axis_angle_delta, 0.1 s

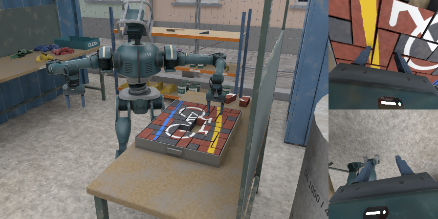R 407 -360 170, 0 0 -100, 0 -100 0, 68. L 375 452 78, 1 0 -100, -50 -87 0, 68. Base. Camera 1922 -5 811, -91 9 -41, 10 100 0

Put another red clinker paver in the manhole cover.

right position: 0.0 0.0 0.0
left position: -0.4 0.2 1.4
base: 0.0 0.0 0.0
